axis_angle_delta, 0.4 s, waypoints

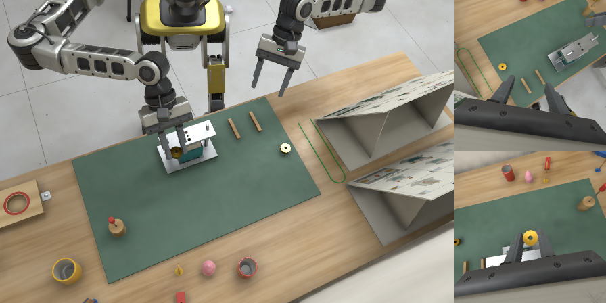R 539 -59 146, 56 19 -81, 32 -95 0, 28. L 395 187 189, 46 -23 -86, -43 -90 1, 62. Base. Camera 949 -64 959, -44 14 -89, 12 99 10

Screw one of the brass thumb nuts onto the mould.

right position: -4.5 -2.0 1.6; rotation: 0.01 0.13 -0.99 0.7; gripper: 0.0
left position: 0.0 0.0 0.1; rotation: 0.39 -0.92 0.00 0.1
base: 0.0 0.0 0.0
